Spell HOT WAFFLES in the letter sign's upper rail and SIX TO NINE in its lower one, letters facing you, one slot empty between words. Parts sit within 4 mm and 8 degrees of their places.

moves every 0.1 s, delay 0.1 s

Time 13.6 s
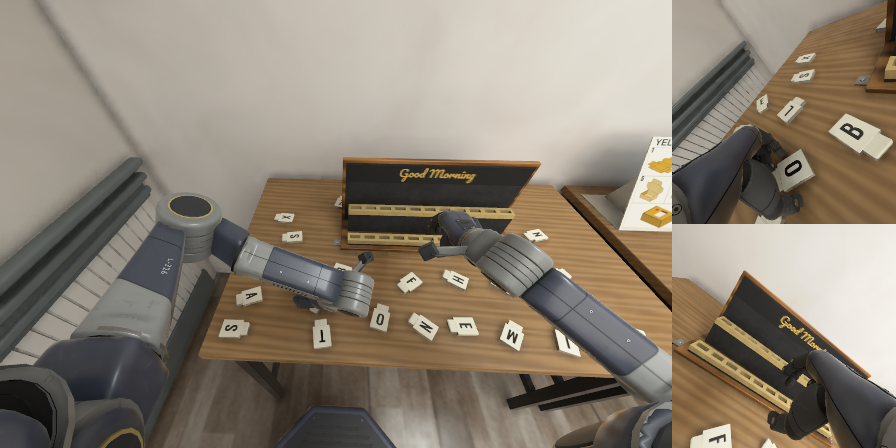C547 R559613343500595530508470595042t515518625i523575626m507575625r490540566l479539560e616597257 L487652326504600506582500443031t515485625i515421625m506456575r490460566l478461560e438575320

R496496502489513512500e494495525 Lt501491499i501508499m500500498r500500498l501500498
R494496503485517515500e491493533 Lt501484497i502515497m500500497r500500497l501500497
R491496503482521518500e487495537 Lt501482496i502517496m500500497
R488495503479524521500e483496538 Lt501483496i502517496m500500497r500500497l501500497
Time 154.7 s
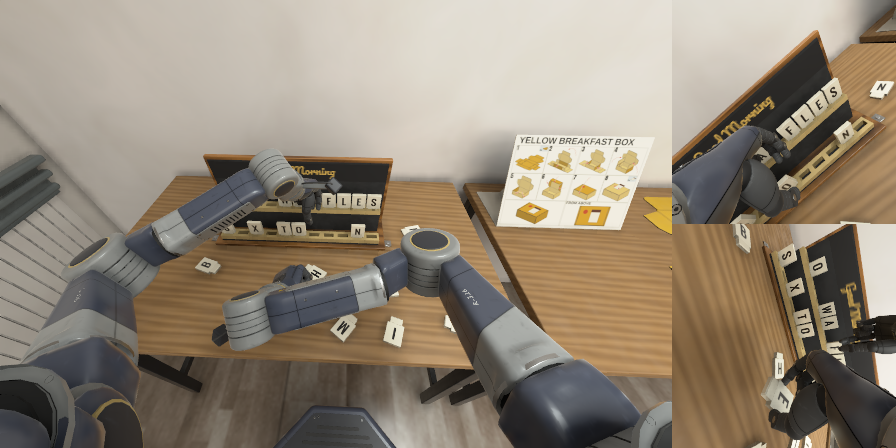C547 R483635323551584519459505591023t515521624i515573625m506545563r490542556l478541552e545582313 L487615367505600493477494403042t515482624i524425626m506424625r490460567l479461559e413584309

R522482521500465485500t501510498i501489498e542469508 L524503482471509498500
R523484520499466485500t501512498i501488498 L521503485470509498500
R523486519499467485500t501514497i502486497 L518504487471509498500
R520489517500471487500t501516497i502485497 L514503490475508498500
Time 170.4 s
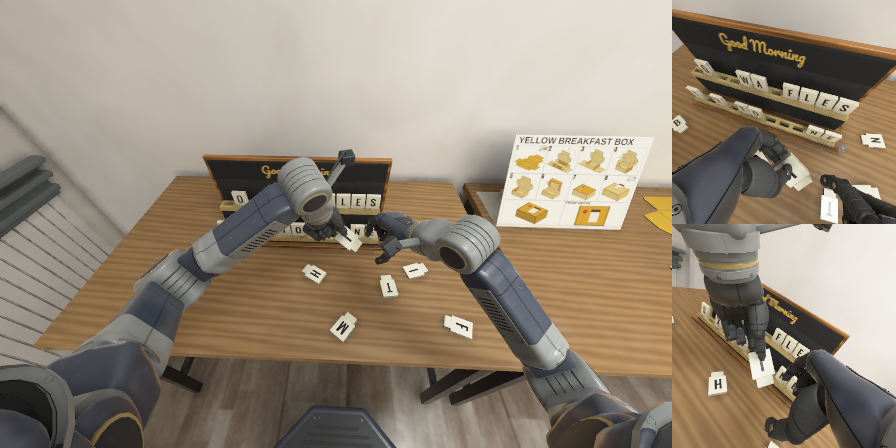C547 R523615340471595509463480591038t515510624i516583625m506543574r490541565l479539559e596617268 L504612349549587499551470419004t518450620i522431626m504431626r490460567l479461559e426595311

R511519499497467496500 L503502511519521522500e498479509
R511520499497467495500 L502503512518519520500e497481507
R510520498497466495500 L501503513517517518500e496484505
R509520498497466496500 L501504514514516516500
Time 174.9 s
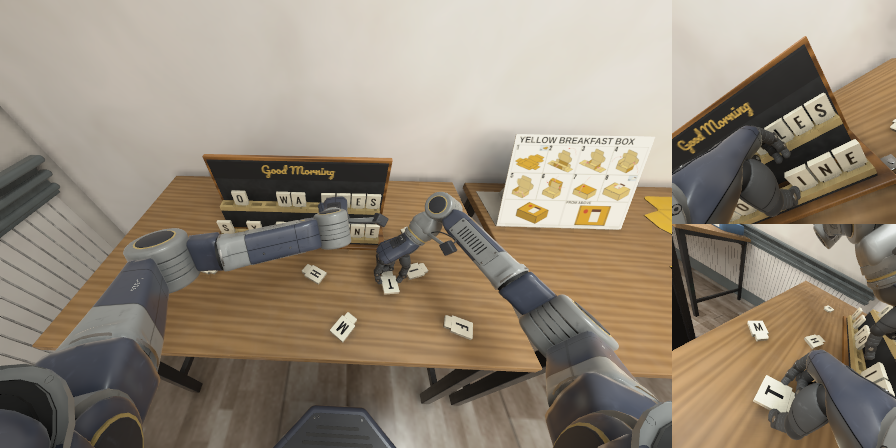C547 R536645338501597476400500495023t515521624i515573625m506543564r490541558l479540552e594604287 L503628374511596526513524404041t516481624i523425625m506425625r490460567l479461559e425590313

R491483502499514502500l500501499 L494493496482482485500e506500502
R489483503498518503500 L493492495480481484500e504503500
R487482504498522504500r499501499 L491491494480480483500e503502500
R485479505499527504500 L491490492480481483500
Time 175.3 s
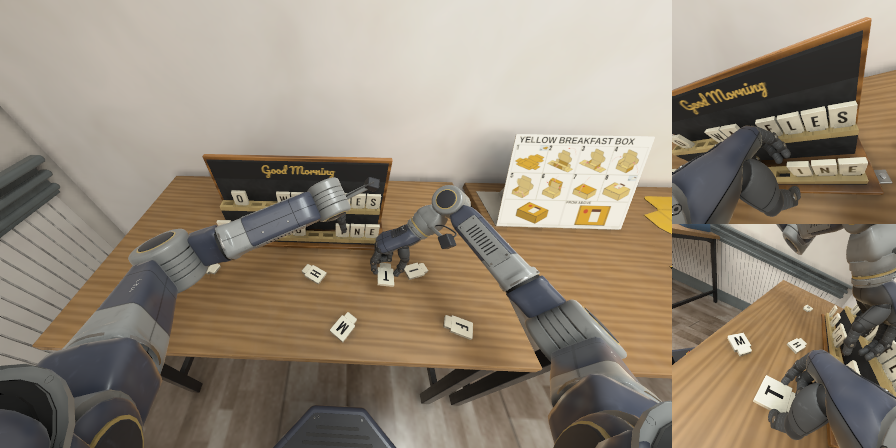C547 R531638340491596475402496519023t515521624i515573625m506544564r490542557l478541552e595606283 L501625371530595503542490410041t516481624i524424625m506425625r490460567l479461559e427591313

R482477505499530505500e505508486 L490489491481482484500
R481477505498531506500t500509499i501492499 L490489490483483486500
R482478505498531506500t500510498i501490498r500501500 L489488489484484487500
R482478505498531505500t501512498i502488498m500501499 L489488488484485487500
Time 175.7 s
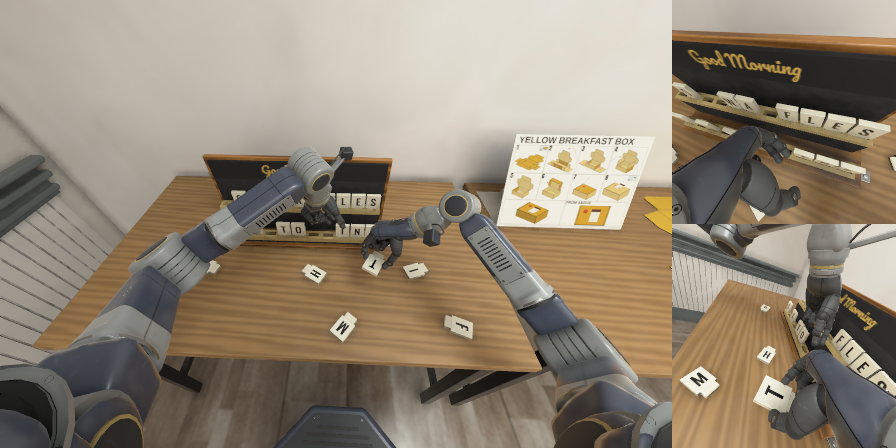C547 R523628343473594481421490560023t515521624i515573625m506544564r490542556l478541551e597610277 L498620367553584489558455432041t516481624i524424625m506425625r490460567l479461559e426593311

R480478505498532505500t501514497i502486497 L489487487485486488500
R480480504498532505500t502515497i502485497 L488486487487487489500
R480481504497531506500t502517496i502483496r500500499 L489485486488489490500
R480481504498531506500e487502512 L489485485490490491500e488498496
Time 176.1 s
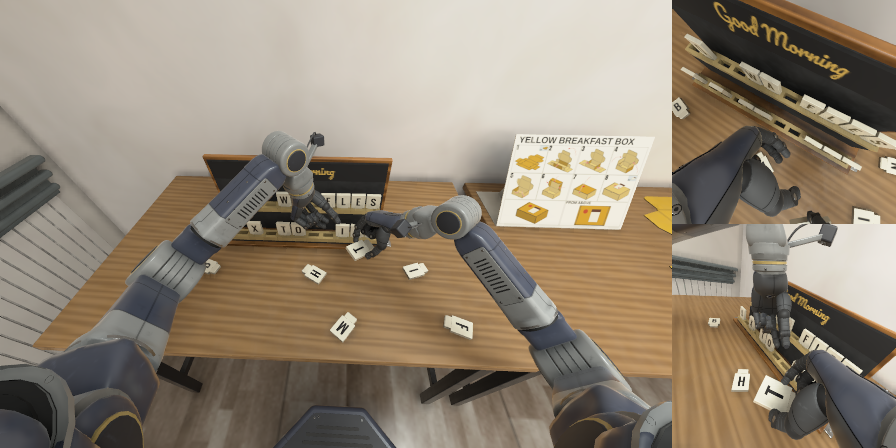C547 R514619346460591494459488590023t515521624i515573625m506545563r490543556l478541551e593613277 L494614361570570486559432457041t516481624i524424625m506425625r490460567l479461559e423596309

R482483504498530505500 L489485486491492493500e483492497
R484485503498526504500 L490486488493494494500e484491497
R486488503499523504500 L492489489495495495500e485492497
R489491502499518503500 L494491490496496497500e488493498
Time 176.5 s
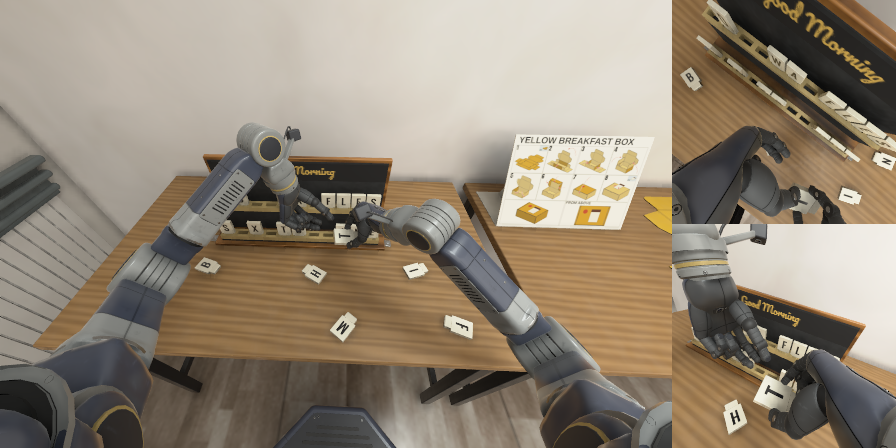C547 R506611349454588510501489599023t515522624i516573625m506545563r490543556l478541551e586613284 L490607356579560487556421473041t516481624i524424625m506425625r490460567l479461559e416593307

R491493501499514502500 L497492491496497497500e492494499
R494494501500510502500t501514497i501486497 L504495492e496495500
R497497500500506501500t501508498i501491498l500501499 L509499494499499499500e501496502
Rt501507499i501493499l500501500 L513502495e504498503
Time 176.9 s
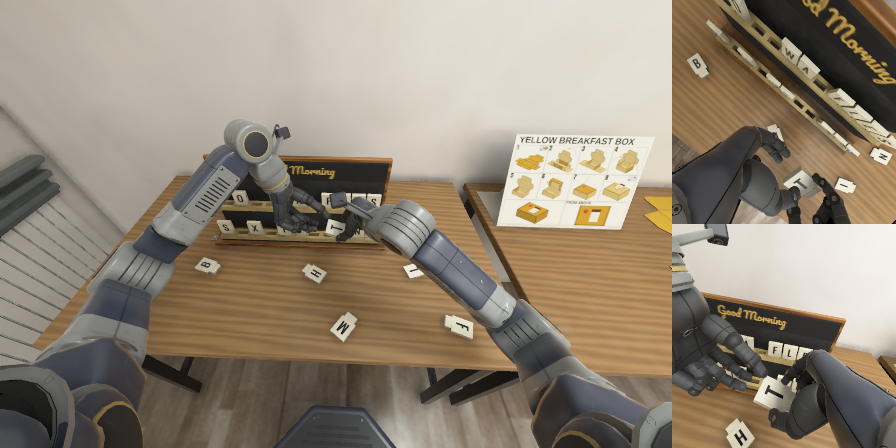C547 R503608350453586519521490597023t515521624i515573625m506545563r490543556l478541551e581612289 L490605353581557487554418479041t516481624i524424625m506425625r490460567l479461559e414591307

L515503495
Ri500493499m500500501r500500501 L513503496
Rl501499500 L509502497
R500499499
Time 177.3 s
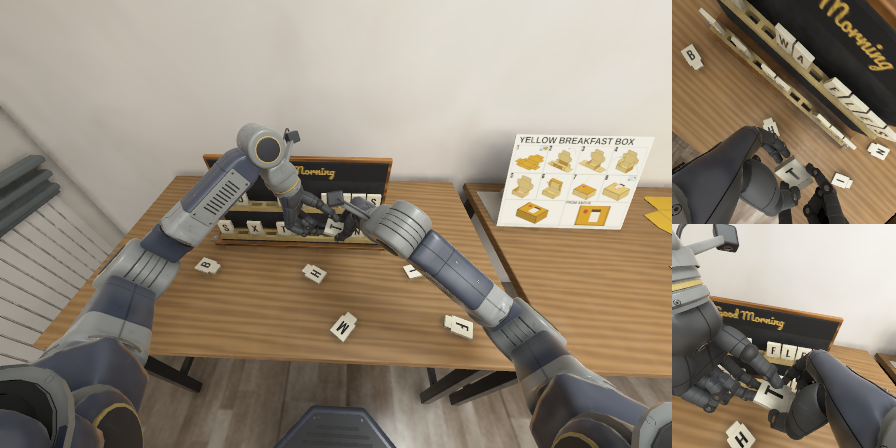C547 R502609350454587519522490597024t516521624i515573625m506545563r490543556l478542551e581612289 L496606351582556487554418480041t516481624i524424625m506425625r490460567l479461559e416591308

hold
L500500499
hold
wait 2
Lt501485500i497510500m498508500
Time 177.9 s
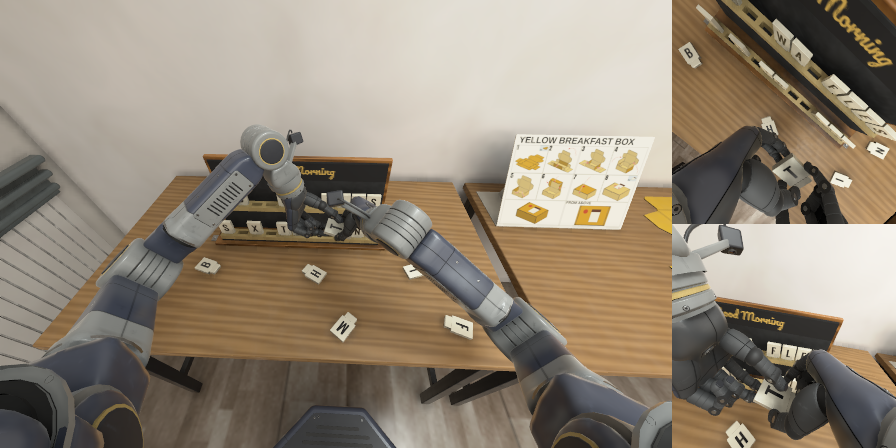C547 R502608350454587519522490597024t516521624i515573625m506545564r490543557l478541551e581611289 L496606351582556487554418480041t516481624i524424625m506425625r490460567l479461559e416591308

Lt502476498
L500499499t503476497
Lt503481496i500502500
Li501501500
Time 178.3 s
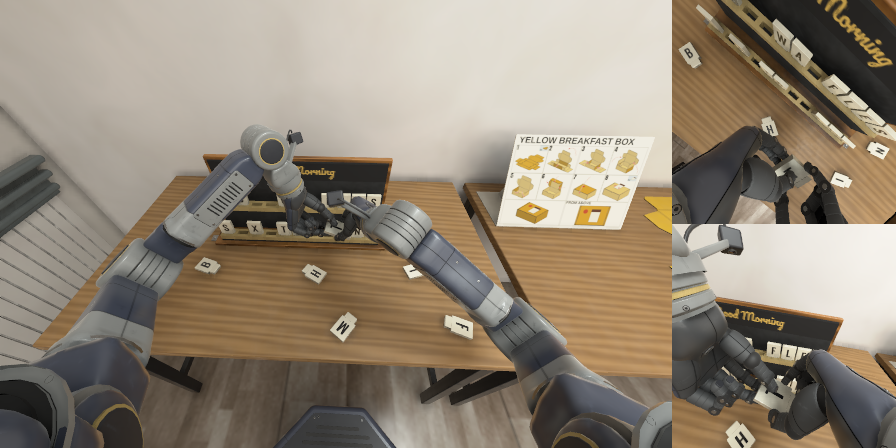C547 R502608350454587519522490597024t516521624i515573625m506545564r490543557l478541551e581612289 L496606351582556487554418480008t518456622i521433626m504432625r490460567l479461559e416591308

Lt501491497i501502499
Lt501488495i500504499
Lt501485492i500506498m500503499
Lt501483490i499508497m500504499
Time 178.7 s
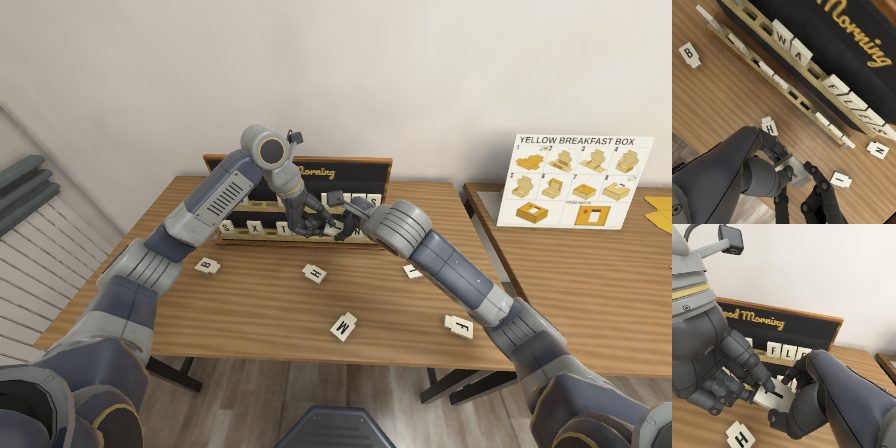C547 R502608350454587519522490597024t516521624i515573625m506545564r490543557l478541551e581612289 L496606351582556487554418480005t519452621i522431626m504431626r490460567l479461559e416591308

Lt500482489i499511497m500506499
Rt499508499i501491499 Lt500481488i498514496m500507498
Rt499510498i502489498
Rt499508499i501491499
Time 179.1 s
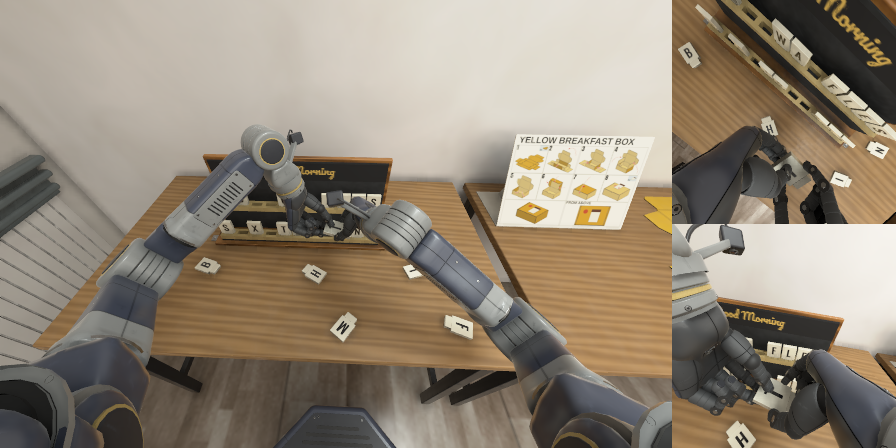C547 R502608350454587519521490597023t516521624i515573626m506545564r490543557l478541551e581611289 L496606351582556487554418480004t517450620i520431625m504431626r490460567l479461559e416591308

Rt500503500i500497500
R501499499t500499500i499501500 L499498499
R501498499t500498500i499503500 L499497499
R500497499t500497500i500504500 L499497499
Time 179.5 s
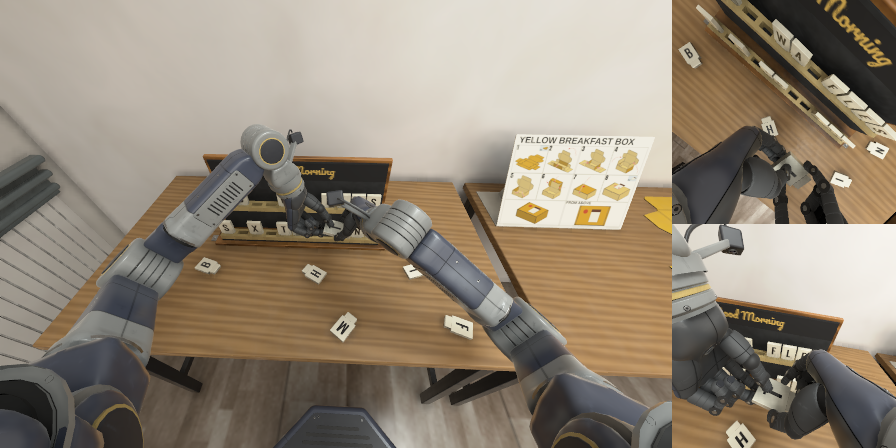C547 R503608350454587519522490597026t516519625i515575626m506545564r490543557l478541551e581611289 L496606351582557487554418480003t517449619i520431625m504431626r490460567l479461559e416591308

R500494498t500496500i500504500 L497497499
R501491498t499492500i500507500m500499505r500500503l500500503 L493496500t497499501i503506500m501503499
R503488497m500498507r500500504l500499503 L490495501i503509500m501504499
R503486496m500499507r500499503l500498506 L487495502t497498501i503511499m501506498e489491498
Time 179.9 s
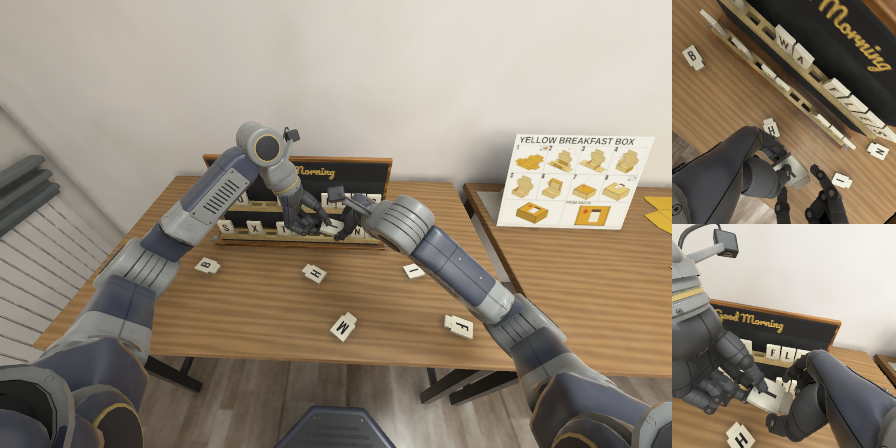C547 R503605350454587519522490597036t516512625i515582626m506544568r490543559l478541553e581610291 L493604352582557488554418480006t516453622i522433626m504431626r490460567l479461559e415590308

R500491497500500499500m500500505r500497504 L486496503502503502500t498492498i501512498m501507498e486484499
R497498498499501498500m500500503r500498504l500500503 L485497506505506505500t500487494i499510497m500508497e489484500
R492508498498502497500m500500502r500499504l501500502 L483497509509509508500t502481490i497505498
R488516498498502496500 L480496512513512511500
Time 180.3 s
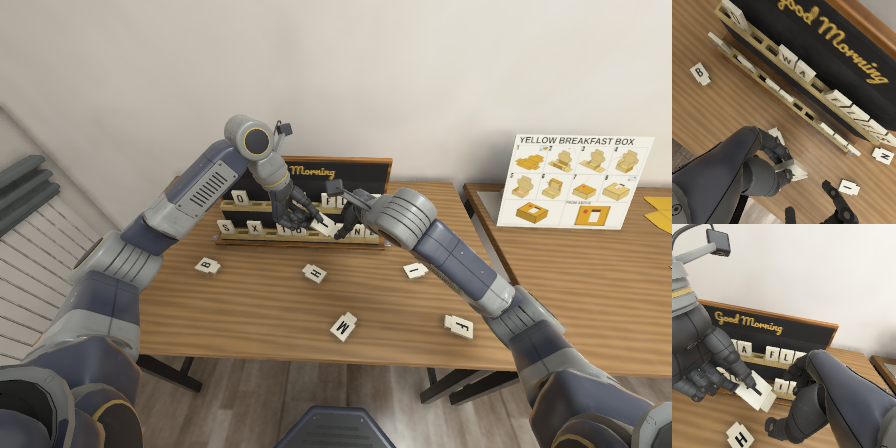C547 R502604349457588518523491597038t515510625i515583626m506544573r490540564l478539558e579608294 L486603355576563485557424469005t515454623i523436626m504432625r490460567l479461559e409584308

R484523498497503494500m500500501r500500502 L475495516516516514500
R481527498495504491500l500500501 L469495519519520516500i498501499m500501500
R480528499494505489500 L465494520521522518500i498501498e483482493
R480528499494506488500e472489516 L464494521523523520500m500503499e480483489
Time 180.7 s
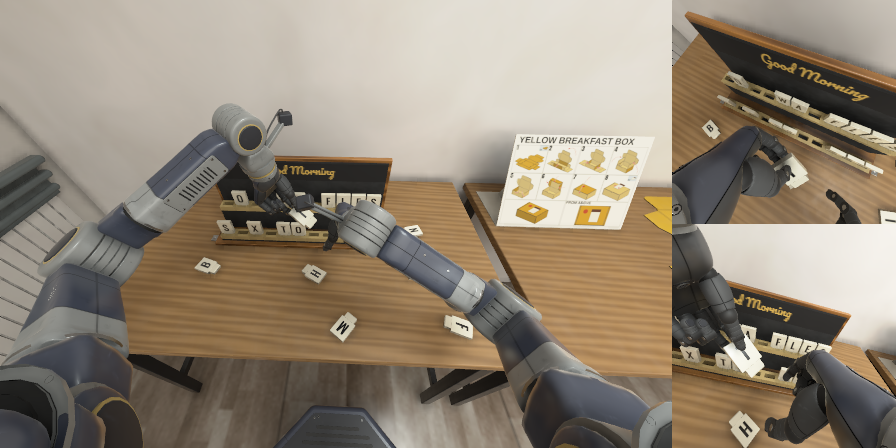C547 R494616349469594514528495596038t515510625i515583626m506544574r490540566l479539560e570607298 L472602363554583487558452434004t516448620i520428626m504430626r490460567l479461559e403576306

R481528499493507486500 L465494521523523520500i500509498m500507498e482493487
R483527500491508484500 L465494520523523520500i500510498m500510497
R484525500490509482500 L464496520523523520500m501513496
R484523500490509481500 L464496519523523519500
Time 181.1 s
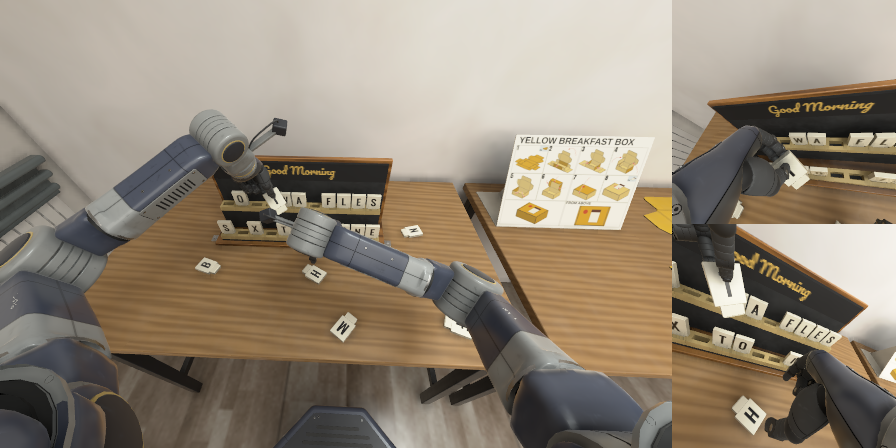C547 R487629349494600503539500592038t515510625i515583626m506544574r490540566l478539560e553601305 L455601374524597505536496407003t516448620i520428626m504431626r490460567l479461559e394575298

R486521500490509481500 L467496517522522518500
R489519500490509482500 L471497516520519517500m500502499e481506474
R492517500492508484500 L476499515516516514500m500502498
R495516500493507486500 L482501515512513510500
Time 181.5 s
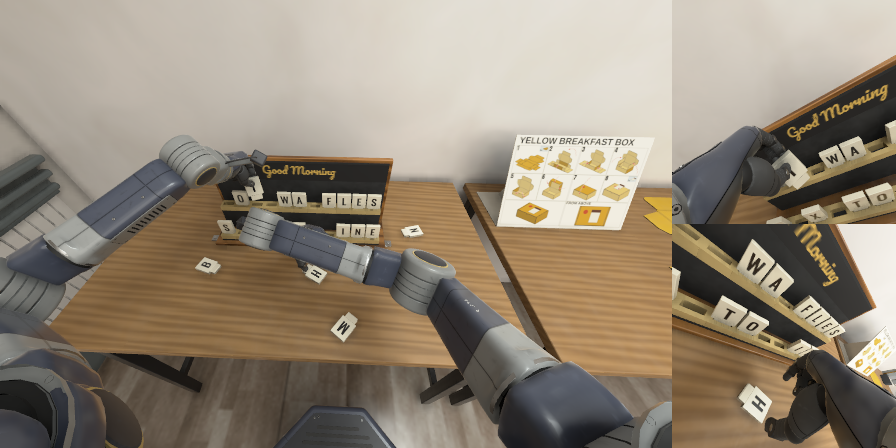C547 R483638348521597487551501586038t515510625i515583626m506544574r490540566l478539560e533594306 L441600383504595530503530405004t516448620i520428626m504430626r490460567l479461559e386577287

R498516500495505490500 L489504516508508506500m500506497
R499515500497503494500 L494505516505504504500m501509497
R501512500498501497500 L499504512503502502500m501511497
R501507499 L501503507
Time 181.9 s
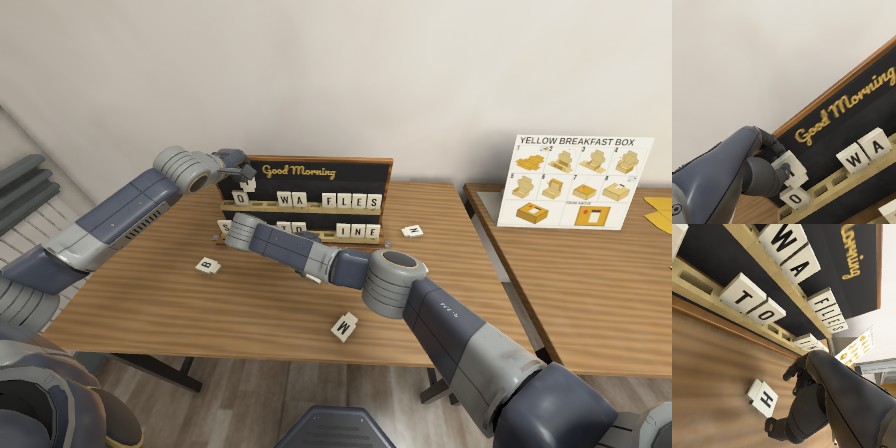C547 R482644348531593479556500583038t515510625i515583626m506544574r490540566l478539560e523592303 L437602391501593538493538408004t516448620i520428626m504431625r490460567l479461559e386580286

R501503498500500500500 L501501503
hold
R501499499 Lm500501500
Lm500502500
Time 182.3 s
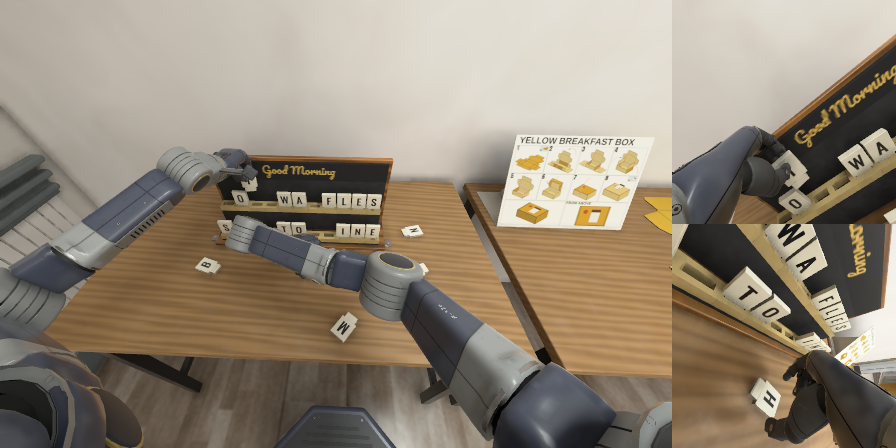C547 R482645348531593479556500583038t515510625i515583626m506544574r490540566l478539560e522593302 L437602392501593538493538408004t517448620i520428626m504431626r490460567l479461559e387580287

Lm500504499
Lm500507498
R502499499 L502499498m500510496
Lm500512495
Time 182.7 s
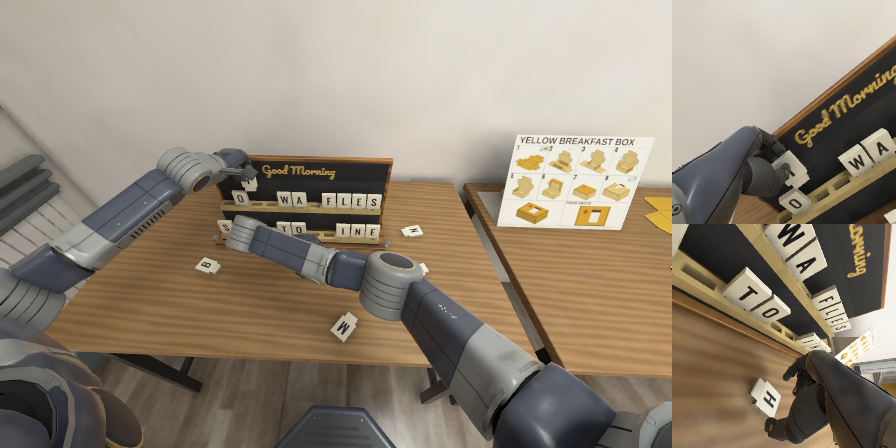C547 R482645348531593479556500583038t515510625i515583626m506544574r490540566l478539560e523593302 L437602392501593538493538408004t516448620i520428626m504431626r490460567l479461559e387580287

R502499499 L502498499
hold
hold
hold
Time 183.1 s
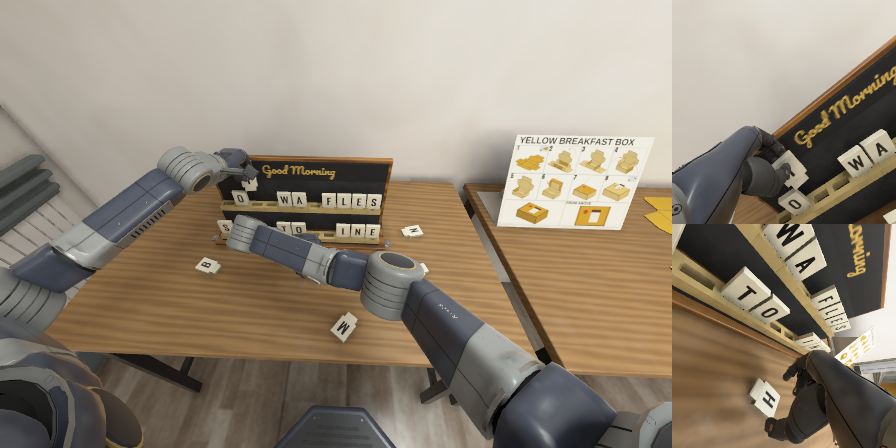C547 R483645348531593479556500583038t515510625i515583626m506544574r490540566l478539560e523593303 L437602392501593538493538408003t517448620i519428626m503432625r490460567l479461559e387580287

R501505499 L499503500499510498500
R501512499 L498508501499518495500e492496489
R500515499 L496514501500516495500
R500514499501500500500 L497520501500511497500
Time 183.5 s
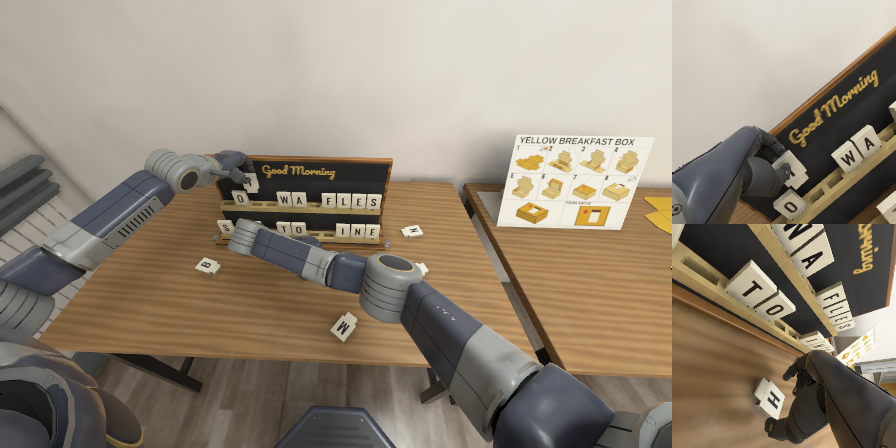C547 R482649349531593479556500583038t515510625i515583626m506544574r490540566l478539560e522594301 L436606392512593535477537410003t517448620i519428626m503432625r490460567l479461559e385580284

R502511499 L500523500500506498500
R502508499 L502521499
L502513498
Rt500501500
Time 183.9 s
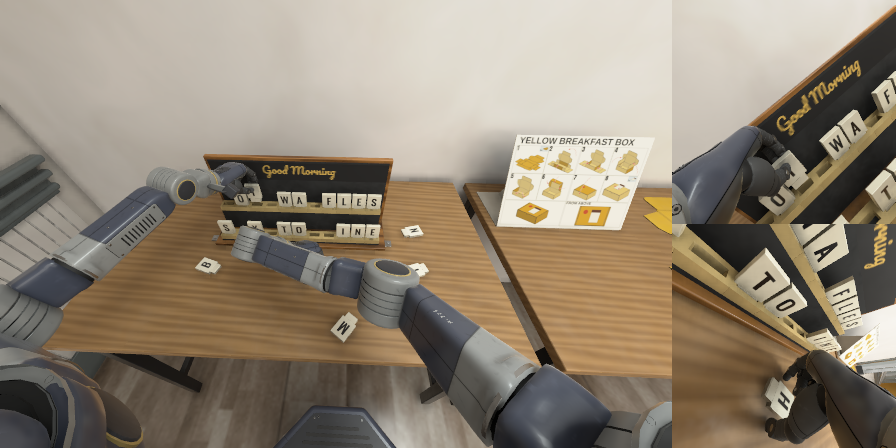C547 R482653349531593479556500583038t515510624i514583626m506544574r490540566l478539560e521595301 L436615393516592535473538411003t517448620i519428626m503432625r490460567l479461559e386585282

Rt501507500i501494500m500500499r500500499l500500499
Rt501513499i502488499m500500497r500500497l501500497
Rt501516498i502484498
Rt501508499i501492499m500500497r500500497l501501497 L500501500498501500500
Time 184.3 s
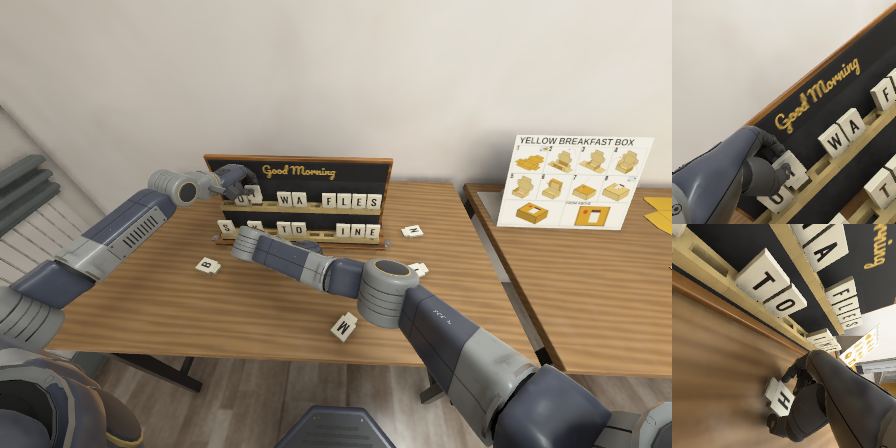C547 R483653349531593479556500583024t515520624i516574625m506544572r490540564l479539557e521595301 L436615393516592535473538411003t517448620i519428626m503432625r490460567l479461559e386585282

Rt500504500i500496500m500500497r500500497 L500503501497502499500
R501501498t500498501i499502501m500500497r500500497l500500498 L500506500498502500500e501498503
Ri500502500m500500499r500501499l500500499 L501509499e501501501
Rm500500501r500501502l500500501 L501510499e502505500
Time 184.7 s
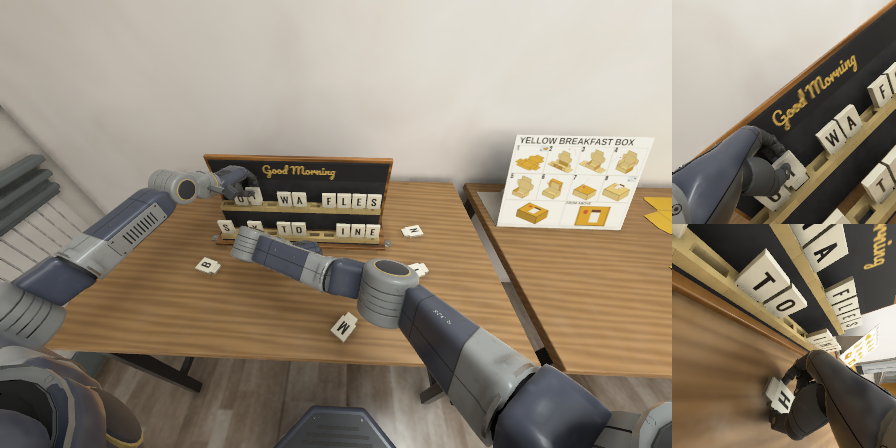C547 R482653349531593480556500583025t514520624i515575625m506544569r490540561l479540555e521595301 L436618393517593531471535411003t517448620i519428626m503432625r490460567l479461559e386585283

Rm500500503l500500503 L502510499e502506500
Rt501492500i500507500m500500503r500500503 L502505499
L501501499
Rm500500501
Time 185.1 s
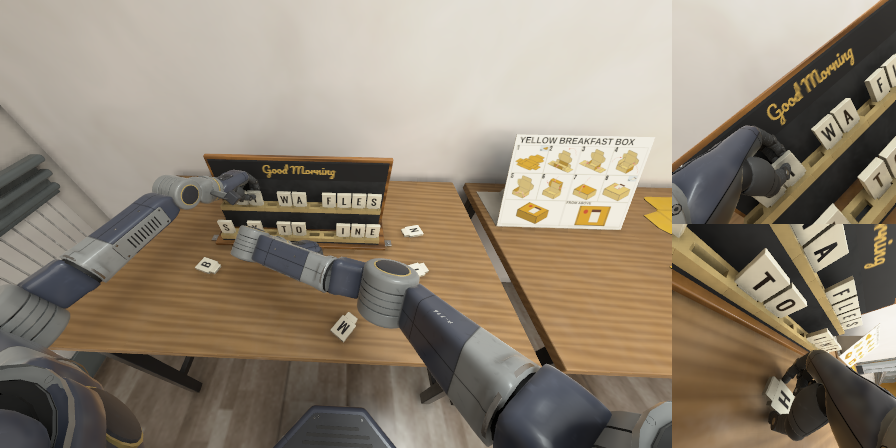C547 R482653349531593479556500583032t514515624i515580625m506544572r490541564l479540558e521595301 L436621393517593531471535411003t517448620i519428626m503432625r490460567l479461559e386586283

Rt501496500m500500501l500499501
Rt501508500i500491500r500500501 L501500499t500491496i500507499m501500501
Rt502514499i501486499r499500500l501500500 Lt500497499i500502500m501500500
Rt502520498i502481498m500500497r500500497l501501498 L501499499t500501500i500499500m500500499
Rt502519497i502483497 L501498499t500503500i500499500m499499499
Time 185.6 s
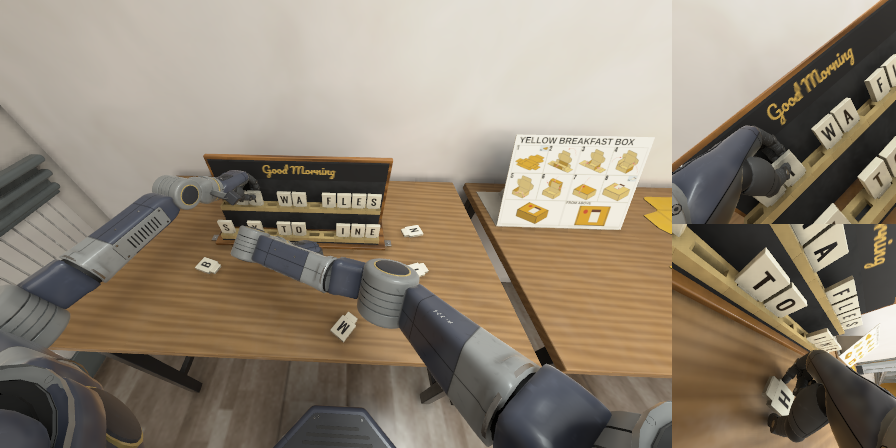C547 R482653349531593479556500583023t514520624i515573625m506544572r490540564l479539558e521595301 L436621393517593531471535411005t517448620i519427626m504430626r490460567l479461559e386586283

Rm500500497r500500497l500500498 L501496499t500504500i500498499m499498499
Rt502517496i502483496m500500497r500500497l500500498 L501490499t499504500i499496500m499497500
Rm500500497l500500498 L501485499t499524504i501490500m501491501
Rm500500497r500501497l501501498 L502483499t498525504i503493500m503493501
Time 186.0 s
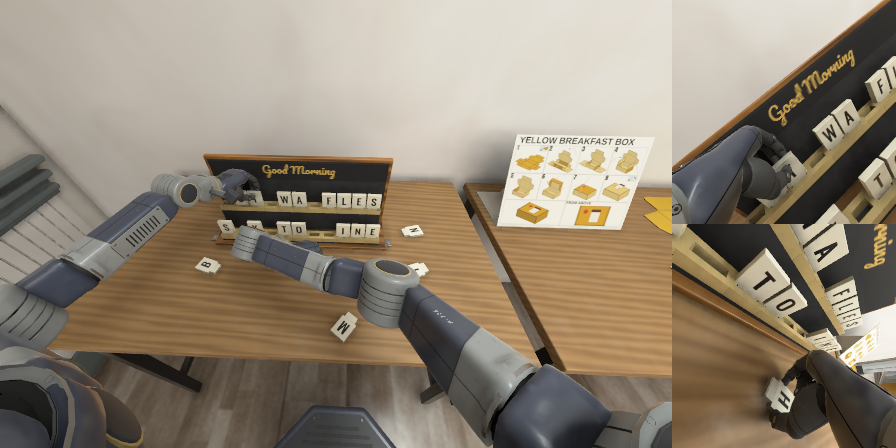C547 R482653349531593479556500583022t514521624i515573625m506544568r490540560l479540555e521595301 L436618393517593531471535411014t517454620i519423626m502427625r490460567l479461559e386584283

L502483499t499521503i504499500m503498500
Rt503517496m500500497r500501498l500501498 L504488498499500500500t499511501i503504500m502502500
R501499498 L507494496497501500500i502506500
R502492498m500501498r499501498l500500498 L511497494495501500500t500503500i501505500e501490506
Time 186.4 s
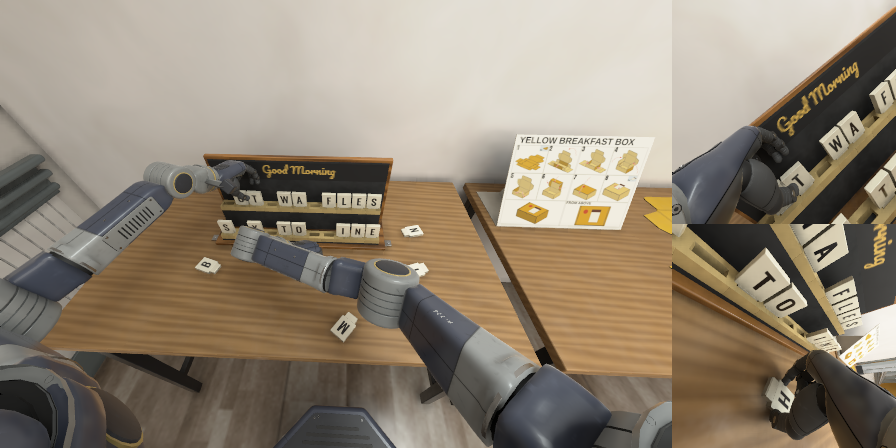C547 R482653349531593480556500583022t514521624i515573625m506544564r490541558l479541553e521595301 L437612392517594530471534410042t515479624i523421626m506424625r490460567l479461559e386582285

R502484499500499500500t502514497i502486497l500501498 L515499492493501501500
R501479499500495498500t500509499i501491499m500501499 L520500489491502502500
R501479498499489496500t500507499i501493499r500501499e506492507 L524500487488502501500t500501500
R501484497498481494500r500501500 L527500485486502501500
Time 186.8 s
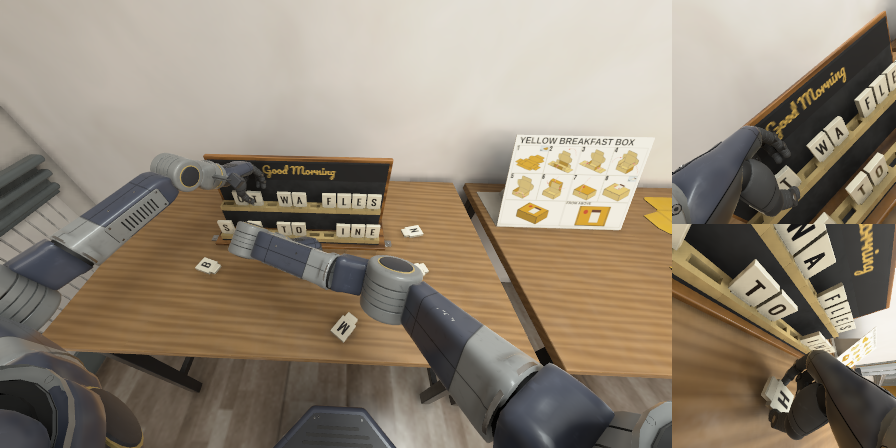C547 R483646348534592481551499586023t515521624i515573625m506545563r490542556l478542551e524593303 L444613388516597518469522408042t515481624i524424626m506424626r490460567l479461559e387576289

R502490497497475492500m500500501l500500501 L531501484484503502500
R503492495496468490500 L534501482483504502500e517483524
R504491494496462488500 L536501481483503502500e520483525
R506490493496459487500 L536501481482503502500e524486526
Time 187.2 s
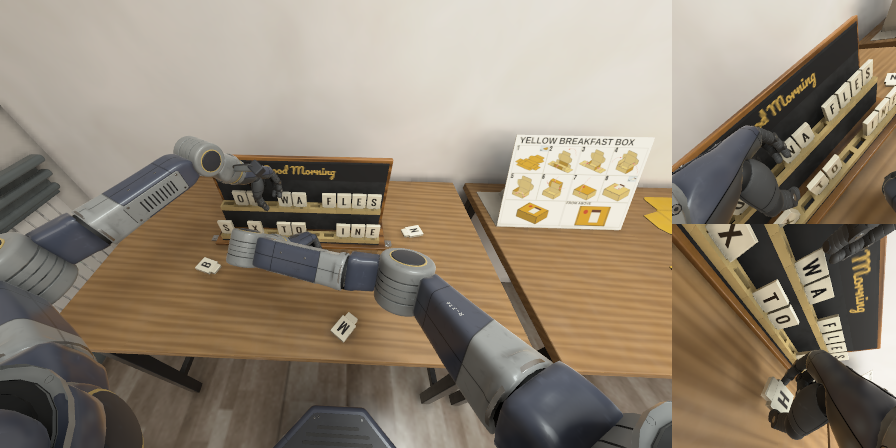C547 R484641348552585496509500600023t515521624i516573625m506545564r490543556l478542551e534594306 L458614380514599493464498407042t515482624i524424626m506424626r490460567l479461559e394569299

R508488492495458486500t500509499i500491499e536493511 L536502481482504502500
R510487491495459487500t500508499i500492499e538489511 L536502481482504502500
R511487491496462488500t501509499e539489508 L536502481482503502500
R512487491496466489500t501511498i502490498e538488506 L536502482482503503500
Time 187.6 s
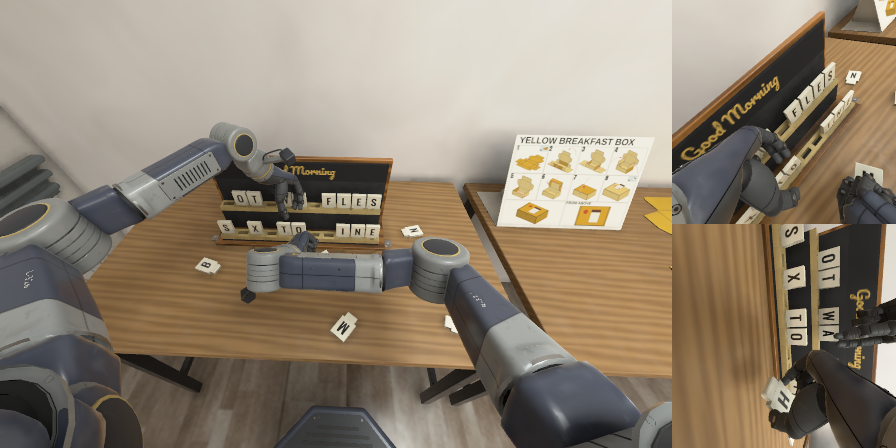C547 R487636346561574528449510585023t514521624i515573625m506545564r490543556l478542551e550589310 L473615371510593465460471413042t515482624i524424626m506424626r490460567l479461559e406565309

R513486491496469490500t500509498i501491498m500500499l501500499e538486504 L536502481483503503500
R515486491497472491500e537485502 L534503481483503502500
R515486491497475492500t501510498i501490498e535484500 L532503483484503501500
R514487492497480494500t501509499i501492499 L529503484486503501500
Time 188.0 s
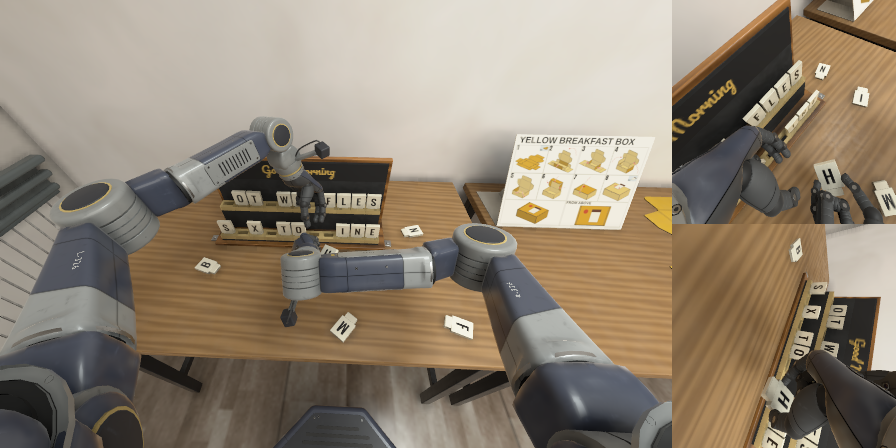C547 R493629343553567552418524552023t514521624i515573625m506545563r490543556l478542551e566583311 L488615362504580441458448426042t515482624i524424626m506424626r490460567l479461559e422565317

R513488494498484495500t501510498i501490498 L525502486488502502500
R511490495499489496500t501508499i501492499 L520502488490502502500
R508493495499493497500t500508499l500500501 L515502489492501501500
R505495496499495499500m500500501 L510504487494501500500
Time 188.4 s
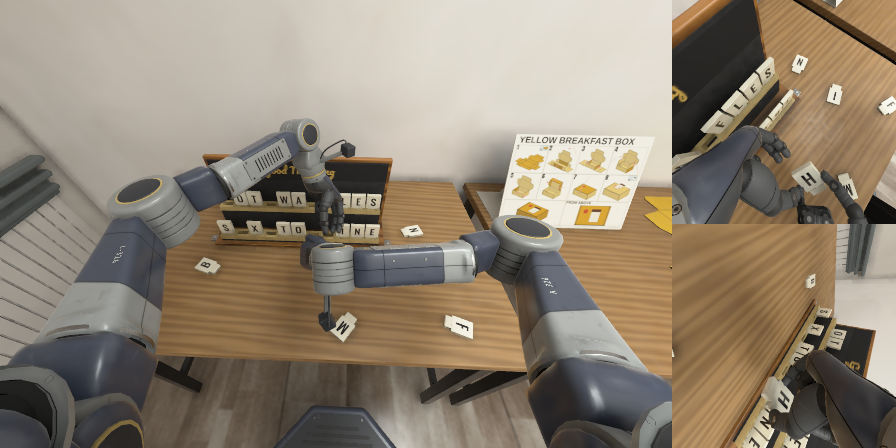C547 R497625341545565561411532532023t515521624i515573625m506545563r490543556l478542551e575579310 L498616356500569427457434438042t515482624i524424626m506424626r490460567l479461559e433567320

R503496498 L505505484497501500500
R501498499500499499500 L501506483499500500500
L498506484
R500500499500500500500 L498505487
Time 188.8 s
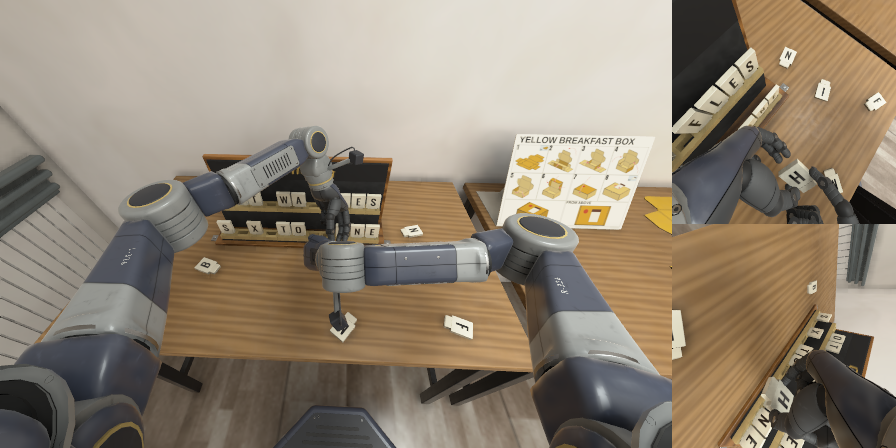C547 R499624340544565562410533528023t514521624i515573625m506545564r490543556l478542551e576578309 L500619349500565424457432441042t515482624i524424626m506424626r490460567l479461559e430570319

L499503491
hold
R500499499
hold
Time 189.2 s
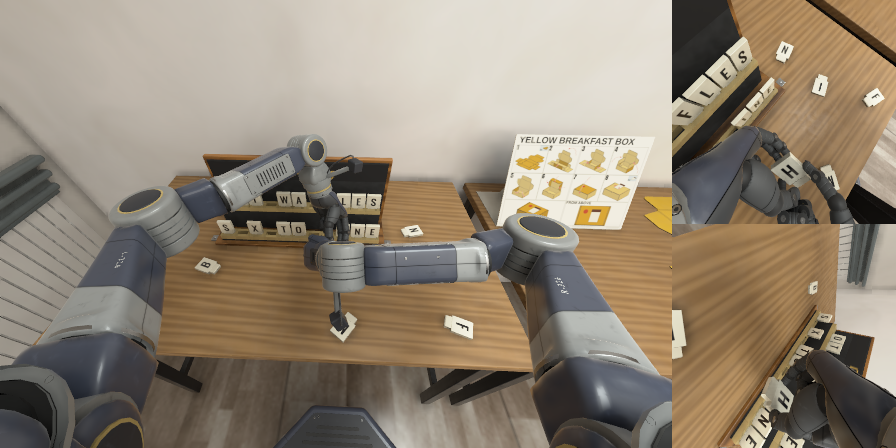C547 R499624340543565562410533529023t514521624i515573625m506545564r490543556l478542551e576578309 L499620346500565424457432441042t515482624i524424626m506424626r490460567l479461559e428571318

hold
hold
hold
R499500499 L499500499
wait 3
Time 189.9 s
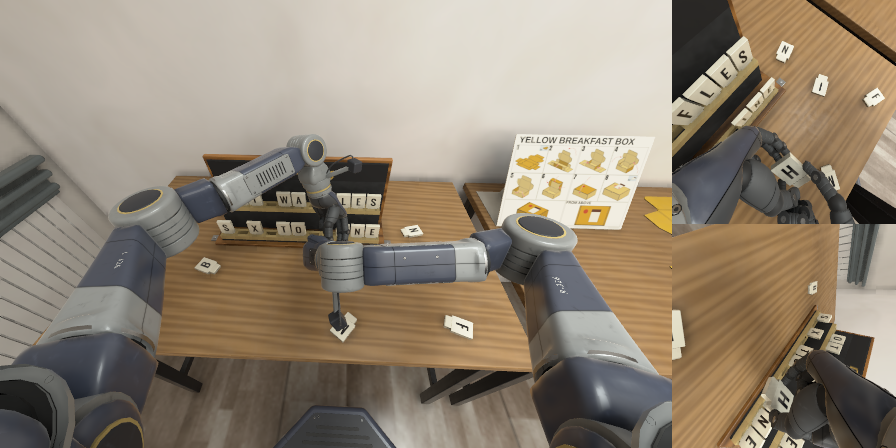C547 R498624340544565562410533529023t514521624i515573625m506545564r490543556l478542551e576578310 L499620346500565424457432441042t515482624i524425626m506424626r490460567l479461559e428571318

Lt502485500i497510500m498508500
Lt503476498
Lt503476497
Lt503481496i499503499
Li500503499
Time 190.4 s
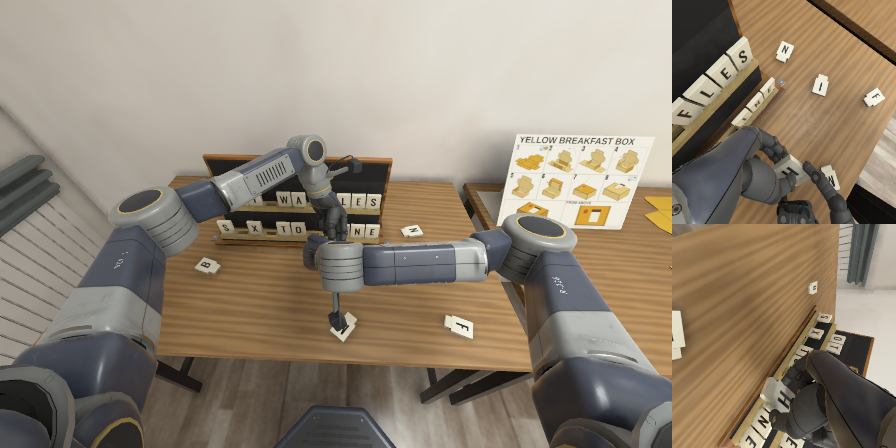C547 R498624340543565562410533529023t514521624i515573625m506545564r490543556l478542551e576578310 L499620346500565424457432441010t518458622i521433626m504432626r490460567l479461559e428571318

Lt501492498i500504499
Lt501489495i500505498m500502499
Lt501486493i500507498
Lt500483491i500508497m501504498
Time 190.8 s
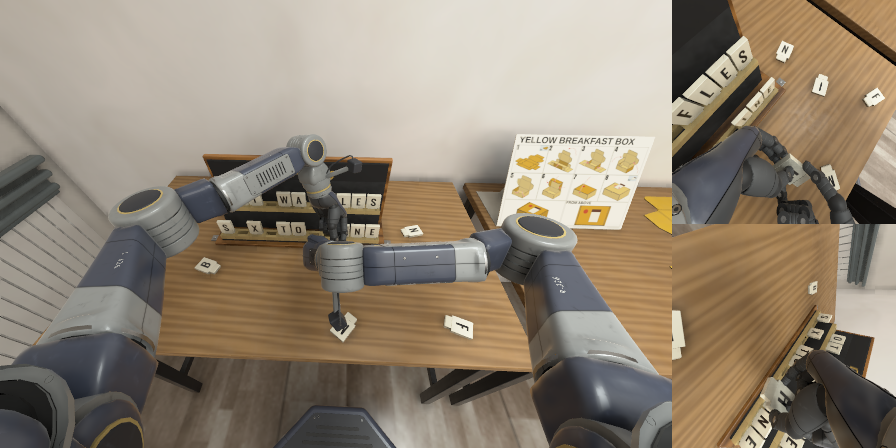C547 R498624340544565562410533529023t514521624i515573625m506545564r490543556l478542551e576578309 L499620346500565424457432441006t519452621i521432625m504431626r490460567l479461559e428571318

Lt500482490i499510498m501505498
R500499498 L500499499t500481489i499513497m500507497
Rt502508499 Lt500480489i499512498m500509498
Rt502506499i500494499 L500499499500500500500
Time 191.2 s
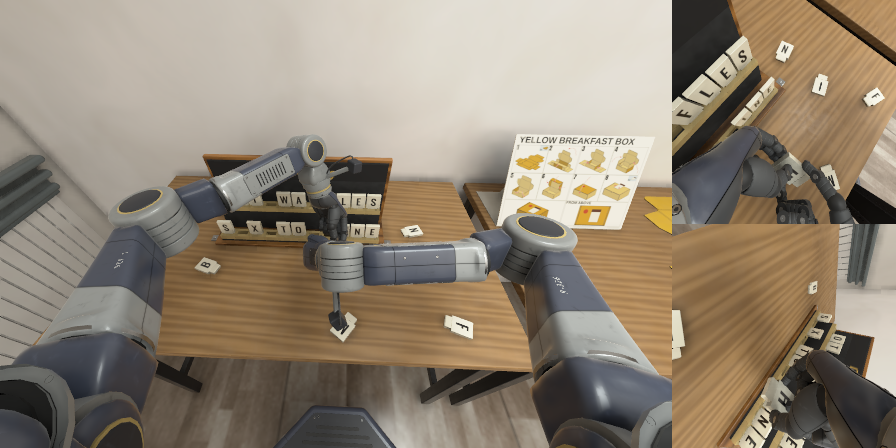C547 R498624340543565562410533529023t513521624i515573625m506545564r490543556l478542551e576578309 L499620346500565424456432441004t518450620i521431626m504431625r490460567l479461559e428571318

Rt500502500i500498500
R500499499t500499500i500501500 L500498499
R500498499t500498500i501502500
R500497499t500497500i500503500 L500497500
